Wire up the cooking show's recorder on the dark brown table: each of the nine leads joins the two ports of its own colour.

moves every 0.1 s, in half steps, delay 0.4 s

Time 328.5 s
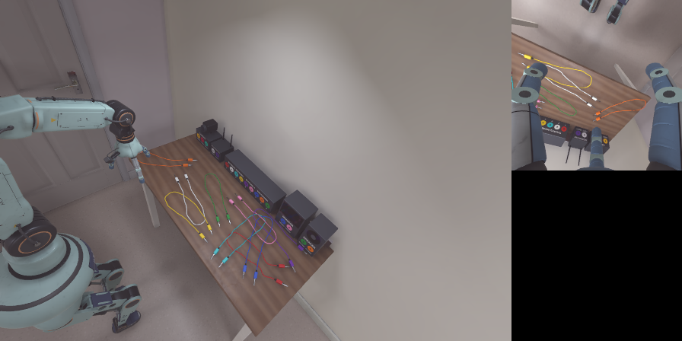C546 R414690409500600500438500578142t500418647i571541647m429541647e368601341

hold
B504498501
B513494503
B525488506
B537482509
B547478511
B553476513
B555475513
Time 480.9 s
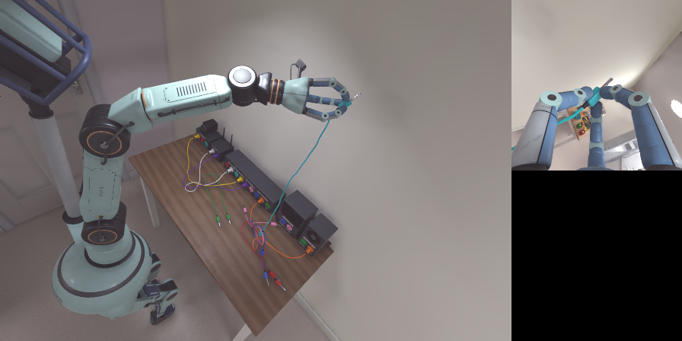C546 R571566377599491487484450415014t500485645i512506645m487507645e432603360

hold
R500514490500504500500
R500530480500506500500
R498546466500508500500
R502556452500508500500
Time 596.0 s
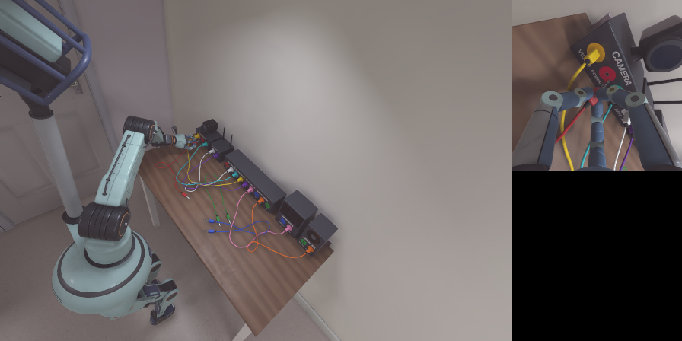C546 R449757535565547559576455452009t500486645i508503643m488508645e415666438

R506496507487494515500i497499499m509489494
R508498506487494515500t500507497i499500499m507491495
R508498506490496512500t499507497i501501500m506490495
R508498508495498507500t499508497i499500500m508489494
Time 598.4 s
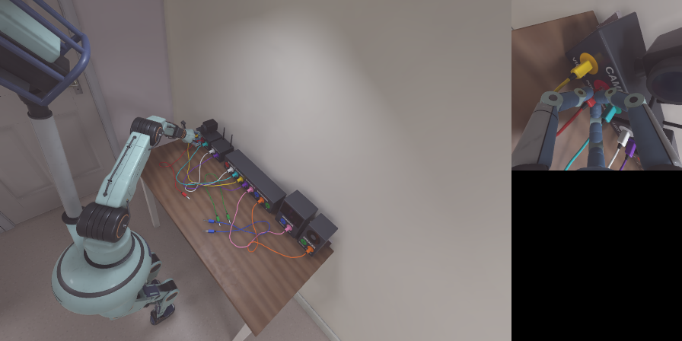C546 R456756542553565555585462463007t500486645i504502641m486506645e423666437

hold
R505504505
R503504503i492496495m518489489
R500502500
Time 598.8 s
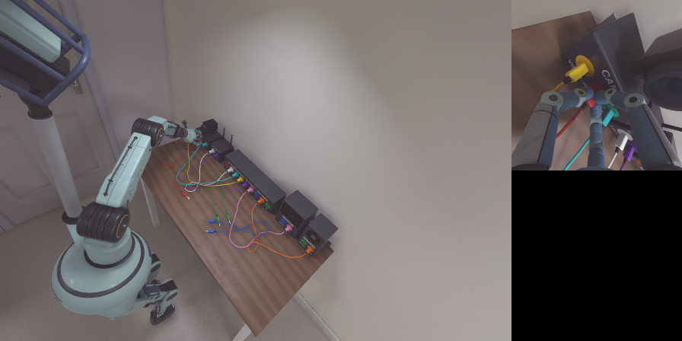C546 R458756543553565555585462463007t500486645i504502640m486506645e423667438

R497502497
hold
R498502498
hold
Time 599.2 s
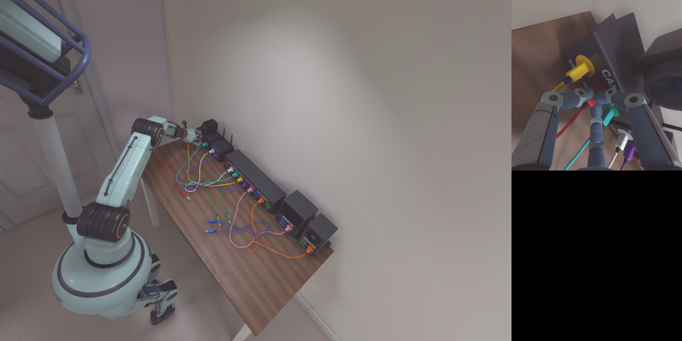C546 R458756543553564555585462462007t500486645i504502640m487507645e423667438

hold
R505502505t500520488i484490487m526482480
R513502511t500525484i479487481m531479474
R513502511t500525483m532479473
R513504511i480489483
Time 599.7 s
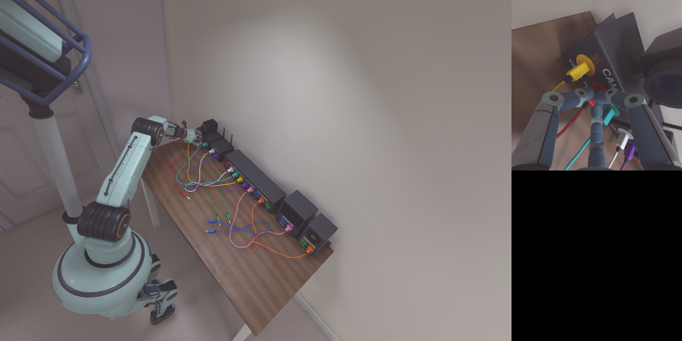C546 R458756543553564555585462462006t500486645i504502640m487508645e423666437

Rt500526483i483491486m533480472
R510506510i483490486m534483473
hold
hold
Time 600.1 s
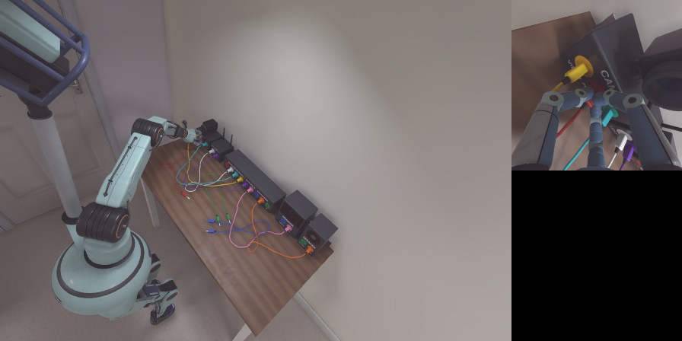C546 R458756543553564555585462463004t500487645i501500637m486506645e423667438

R508506506
R503506503
R500506500
R497504497
R497504497i481489484
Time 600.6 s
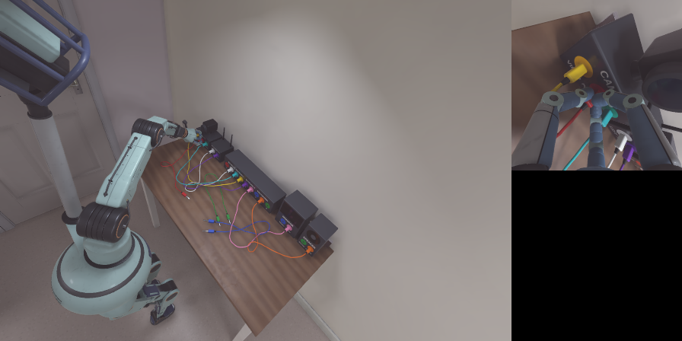C546 R458756543553565555585462463004t500487645i501500637m486506645e424667438

hold
hold
R500500500500500500500
hold
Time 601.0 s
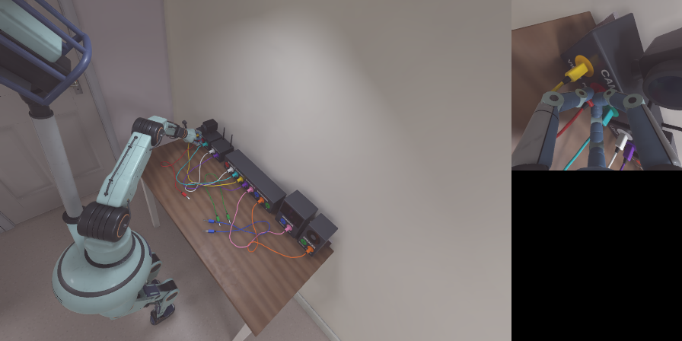C546 R458756543553564555585462462004t500487645i501501638m487507645e423666438

hold
Rt500525483i481489483m532481473
R500500500
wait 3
Rt500518489i486492489m524485483
R498502498t500506497i496497497m508495496
R495502497498500500500t500499500i501501500m499501500
Rt500497500i503502500m497502500
Rt500495500i504502501m496502500
hold
R500500500i502501501
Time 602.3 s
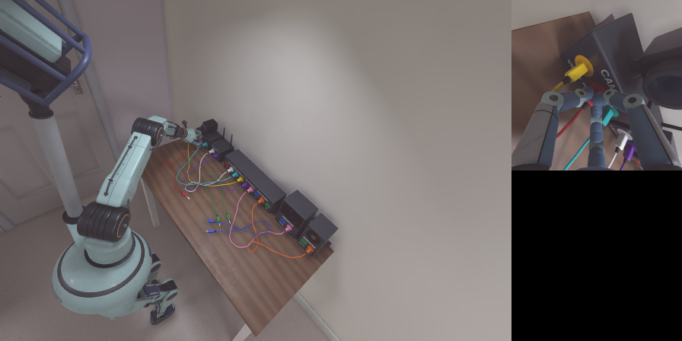C546 R458756543553564555584462462004t500487645i501501638m487507645e423666437

Rt500498500i506504503
R500498498t500498500i510506505m499501500
R494486493500502500500t500497501i511506506m498501501
R487470487500506500500i509505505
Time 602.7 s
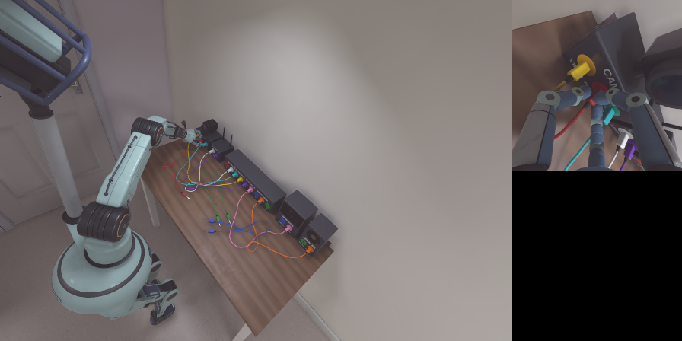C546 R457756543553564555585462463013t500482645i505503639m483510646e423666437

R480452476498512502500i506503503
R475440463497520503500m499501500
R476440438497530503500i502501501
R478448419497538505500
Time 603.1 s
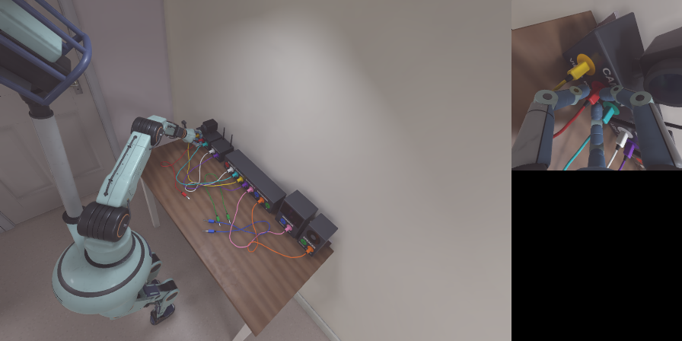C546 R457755542554564555584462462022t500479646i513508643m482510646e423665437

R483458407497540505500i501501500
R487466398497540505500
R489474396497542507500
R491480395497542507500
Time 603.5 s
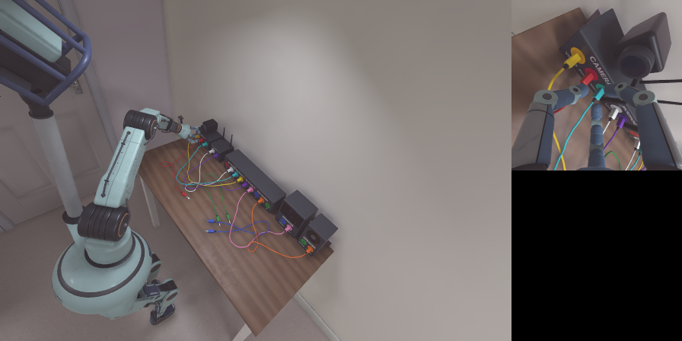C546 R453744533560566546579463451028t500478646i518510646m480511646e419654433

R491490395495540505500
R493498395497540505500
R492506391497542507500
R492514393499542506500
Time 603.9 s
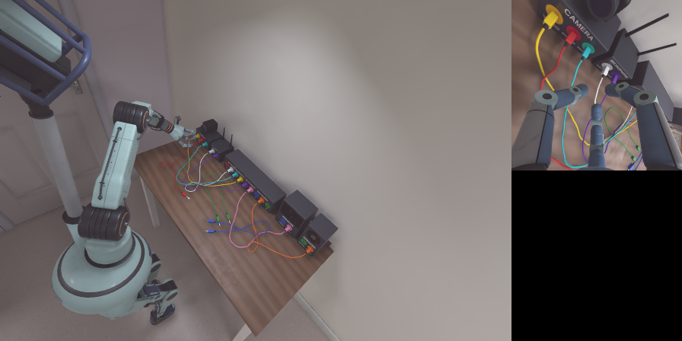C546 R450736514566569529565465433029t500478646i519511646m480511646e416641426

R492522393499542506500
R491530395499542506500
R491536397499542506500
R495542403501540506500
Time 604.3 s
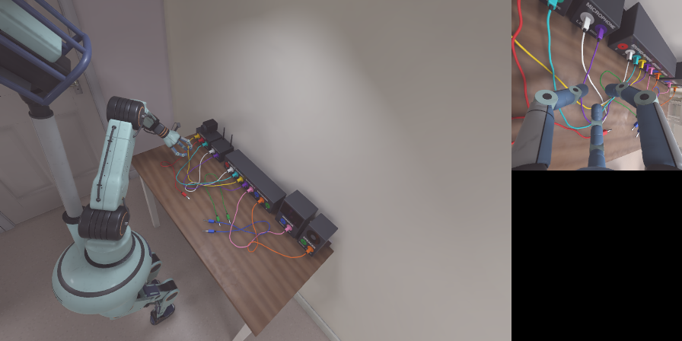C546 R448735488568573506542468415029t500478646i519511646m480512646e415633420

R495552405501540506500
R493558415501540506500
R495562442501536506500
R500560471501530504500
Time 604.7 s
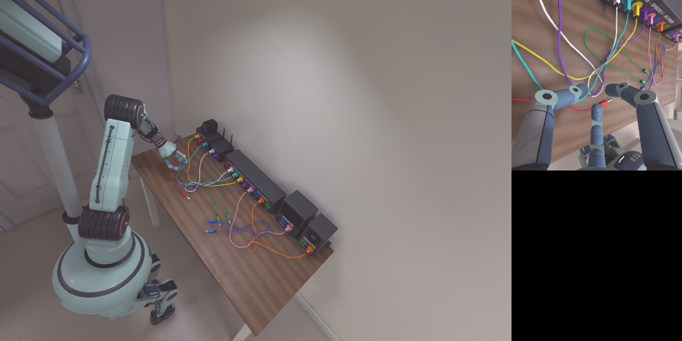C546 R447741465564576487517470406029t500478647i519511646m480512646e416629417

R502548489501522504500
R500532498500516502500
R500514500
R500504500
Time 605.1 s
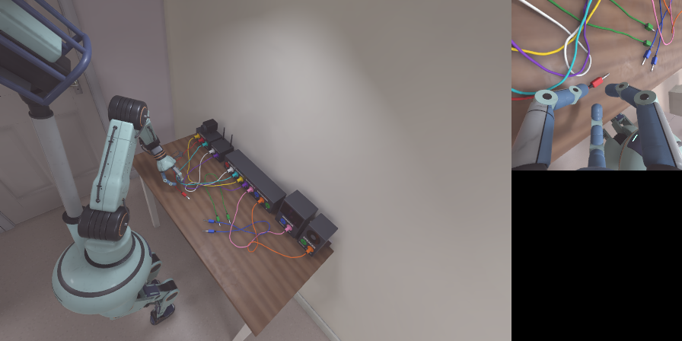C546 R445753447555579471491472405029t500478647i519511646m480512646e419632419

hold
hold
R512502491
R526504480500502500500
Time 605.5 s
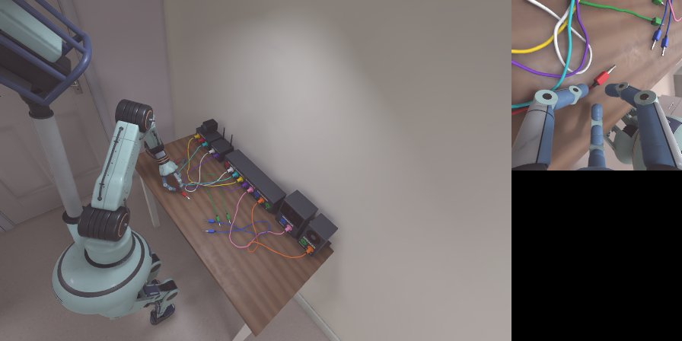C546 R445761446550579465480471406029t500478647i519511646m480512646e421638423

R534510476
R532516477
R519524485
R509526494
R502518500
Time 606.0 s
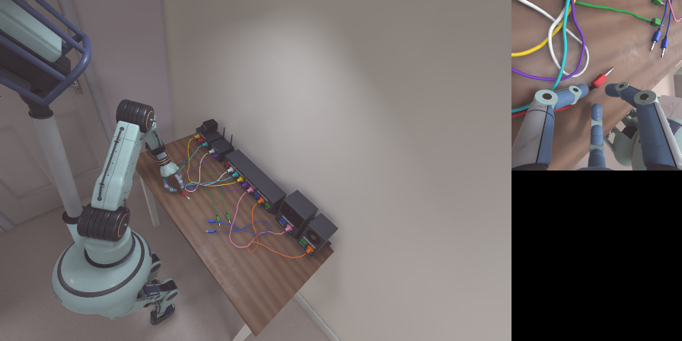C546 R448761444549580465479472406029t500478647i519511646m480512646e422637422

hold
hold
R500504498t500505500i496497500m504497500
R500506498t500511500i490494500m509494500
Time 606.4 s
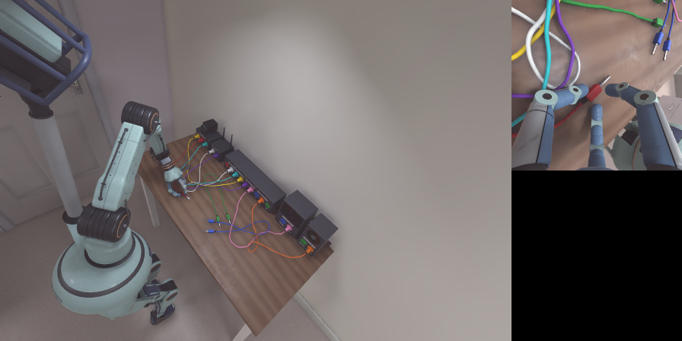C546 R453765440549580464479471407029t500478647i519511646m480512646e426639424

R500506498500500502500m509494500
Rt500502499i495497498m504497498
Rt500506496i491495494m510492493
Rt500512492i484491488m517488487
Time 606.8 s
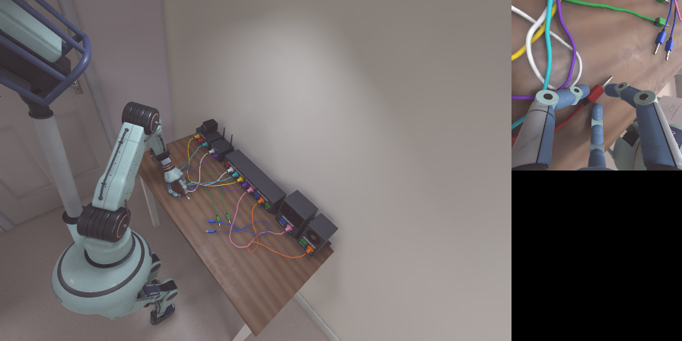C546 R453767440549580465479472406024t500481646i518510646m482511646e426640424

Rm517488488
R500502502500500500500i486493492
Rt500512493i490494494
Ri493495497m516487489
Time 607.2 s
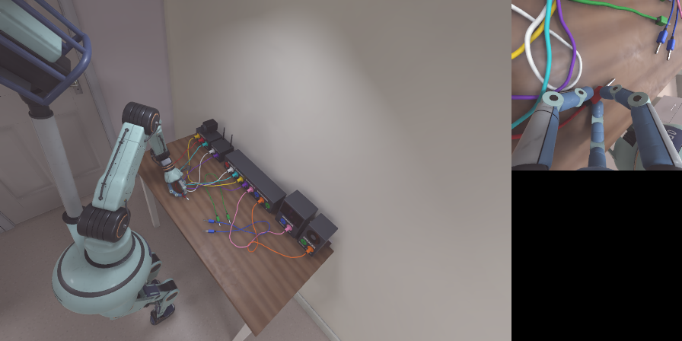C546 R453767440549580465479472406013t500486645i512506645m487509646e426640424

R500504500t500513493i494496498
R500502500
R498492500500498500500
R497478503500496500500m516486488
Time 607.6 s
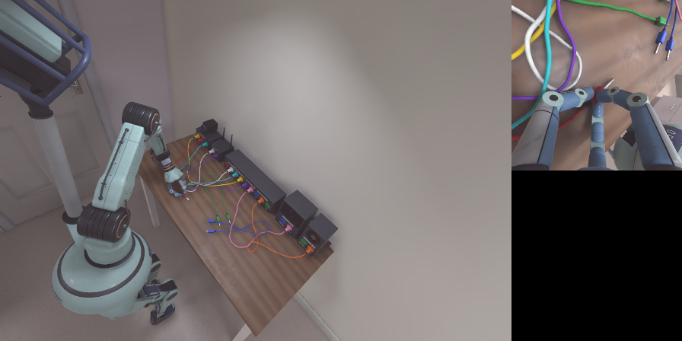C546 R453767440549580465479472407009t500487645i507504641m488509645e426640424

R495456505498488498500t500511494i498499500m513487490
R495438507497480495500t500508495i503501502m510488492
R501430512496472493500
R509426521494466491500t499509495m510487492
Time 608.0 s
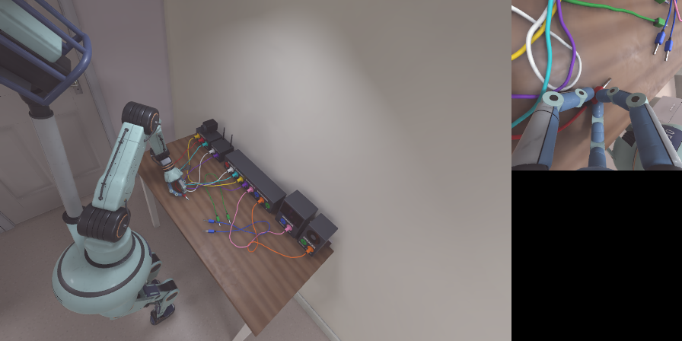C546 R453766440550580465479472406008t500487645i506504642m488509645e425640424

R521430530493462489500
R531438536495462489500
R538446541495464489500
R545454543497464488500
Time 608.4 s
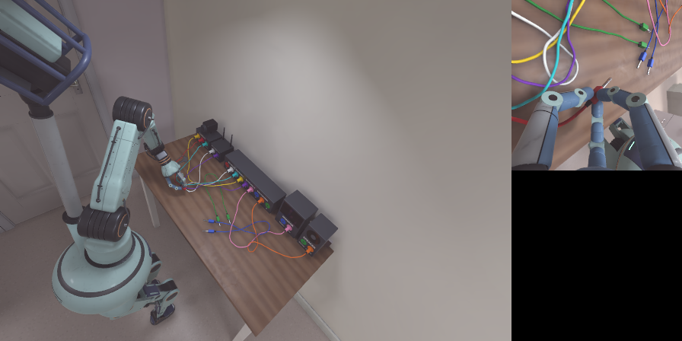C546 R453752443558577473495470405010t500486645i508504643m488508645e422631417

R550464548499462488500t499510495
R552474550499462488500t499512494i498499499m512486490
R555490553499462488500t499513493i496498498m513485489
R555508553501462487500t499514492i494496497m515484487
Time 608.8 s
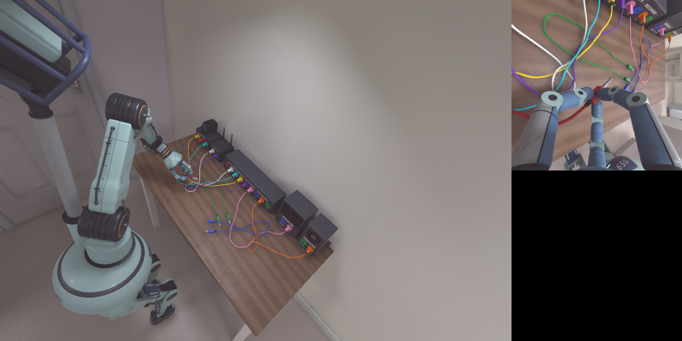C546 R460739452570571488518466408010t500486645i509505644m488508645e422624411

R554528549501462487500t499515492
R551540546503462487500t499515492i496497498m515483488
R549546544504462489500t499515492i497498499m515483487
R548552542504460489500
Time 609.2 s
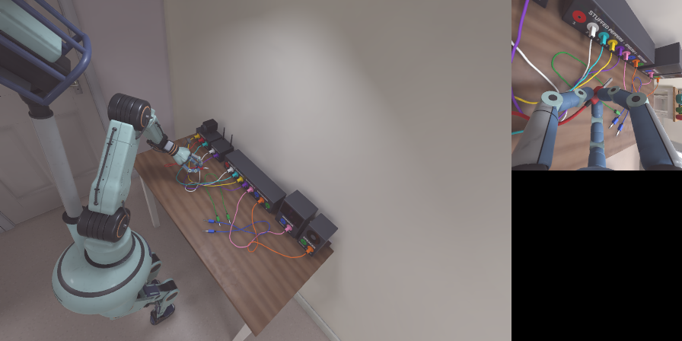C546 R470734462576565506538463415010t500486645i509505644m488508645e425623409

R548556540506460488500
R545554537506462490500t499514492i499499499
R540552532506466492500
R532544524507472494500t499515492i499500500m515482487
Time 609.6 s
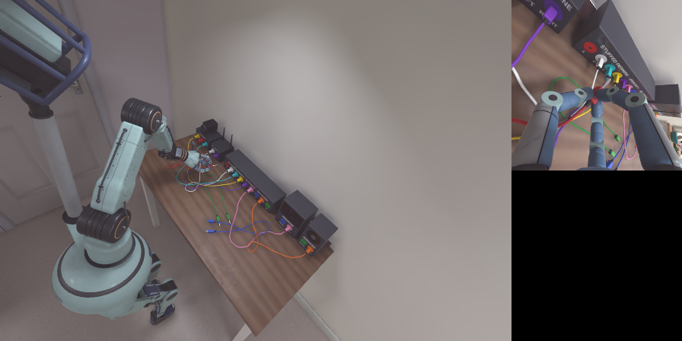C546 R482741473577557528556459428008t500486645i507504643m488507645e431629414

R524534517505478495500
R515524511503484497500
R507512505t499512494i501500501m513485490
R502504500500496500500t499510495i503501501m510488492
